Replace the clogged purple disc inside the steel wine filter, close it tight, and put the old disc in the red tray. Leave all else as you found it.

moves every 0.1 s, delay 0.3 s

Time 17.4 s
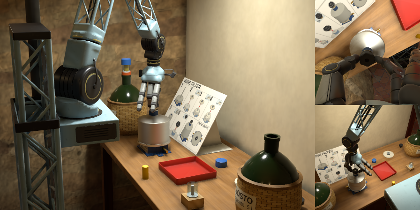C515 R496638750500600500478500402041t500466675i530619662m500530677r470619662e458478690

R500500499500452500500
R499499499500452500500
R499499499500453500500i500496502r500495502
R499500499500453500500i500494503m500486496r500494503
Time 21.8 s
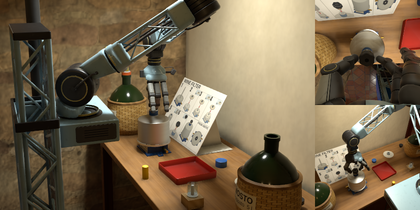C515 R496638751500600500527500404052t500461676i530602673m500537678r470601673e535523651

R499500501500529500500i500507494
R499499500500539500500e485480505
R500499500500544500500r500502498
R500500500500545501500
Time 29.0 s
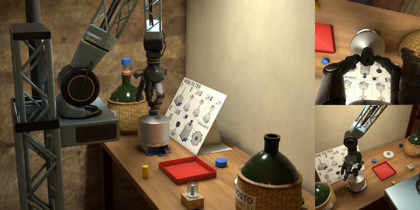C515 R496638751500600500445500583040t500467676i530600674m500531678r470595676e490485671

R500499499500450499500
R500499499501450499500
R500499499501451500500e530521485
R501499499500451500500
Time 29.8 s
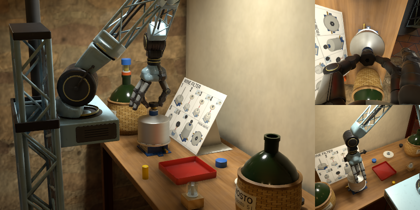C515 R496638751500600500412500452040t500467676i530600674m500531679r470595676e513499660

R501498499501453499500e524526489
R501499500501455499500t500507498m500487496
R501499500500462500500t500503499m500496499
R500498500500471500500t500500499m500501500
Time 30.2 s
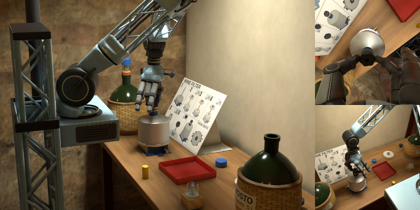C515 R496638751500600500464500407040t500467676i530600674m500530678r470595676e523508655

R500499500500484500500t500500499
Rt500499500m500501500
Rm500501500
R499500500500500500500t500498500m500503500
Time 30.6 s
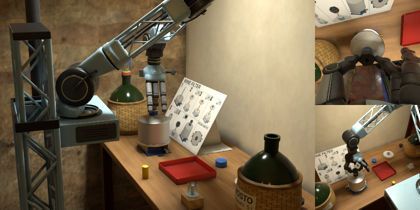C515 R496637751500600500520500402042t500465676i530600674m500531679r470595676e531518653

Rt500494500i500508495m500507500r500510495
Rt500494500i500514491r500517491
Rt500497500i500518488m500504499r500522486
R500500500500502500500i500514490m500501499
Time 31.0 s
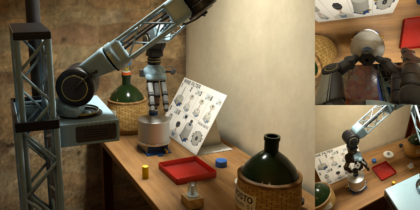C515 R496637751500600500525500403047t500463676i530600674m500534679r470595676e531518652

R500500500500512500500i500510492r500512490
R500500500500523500500i500506495r500508494
R500499499500534500500i500504496r500506495e486483503
R500499500500542500500
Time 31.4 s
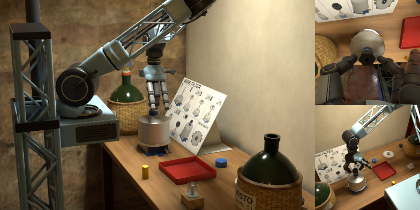C515 R496637751500600500522500402056t500459676i530619662m500538678r470617663e531518653

R500500500500546500500
R500500500500547500500
R500500500500547501500
R500499499499548501500e477479509
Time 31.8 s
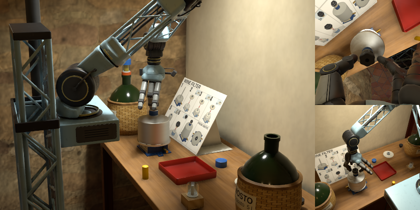C515 R496637751500600500469500405056t500459676i530624658m500538678r470624657e525511654

R500499500499548501500
R500500500500548500500
R500500500500549500500
R500499499500550500500
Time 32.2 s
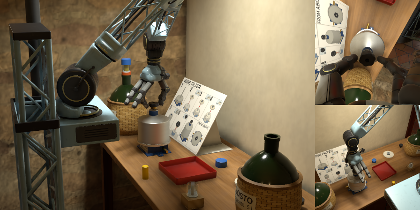C515 R496637751500600500415500448056t500459676i530624657m500538678r470625657e515500659

R500499500500550501500e475484511
R500500500500550501500
R500500500499550501500
R499499500499549500500
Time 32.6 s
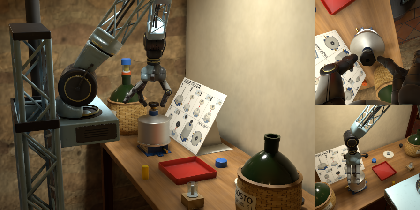C515 R496637751500600500402500519056t500459676i530624657m500538678r470625657e502491664

R499499499500549500500
R500500499500550500500
R500500499500550501500e481493510
R500500500500549501500
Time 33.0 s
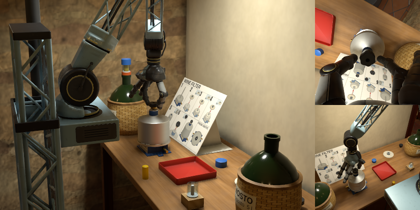C515 R496637751500600500440500580056t500459676i530624657m500538678r470625657e492485670

R500500499499549500500
R499500500499550500500
R499500500500549500500
R500500500500548500500e485497507
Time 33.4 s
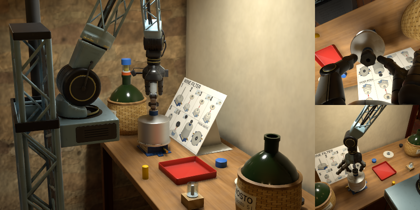C515 R496637750500600500511500599056t500459676i530624657m500538678r470625657e483482675

R500499500500548500500
R500500500500548500500
R499500500500547500500
R499500500500547500500
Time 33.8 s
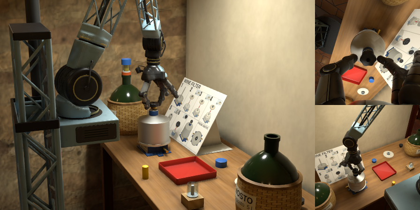C515 R496637750500600500574500567056t500459676i530624657m500538678r470625657e475480679

R500500500500548501500
R500500500500548501500
R500500500500547500500
R500499500500542500500t500504500m500497500
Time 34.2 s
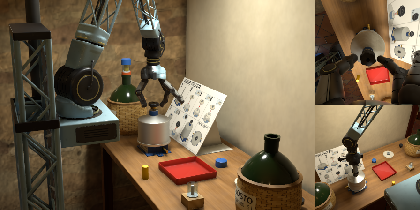C515 R495637750500600500600500502056t500459676i530624657m500538678r470625657e469479683

R500499500500534500500t500505500m500495500
R501500499499522500500t500505500
R500500500t500505500m500495500
Rt500505500m500496500
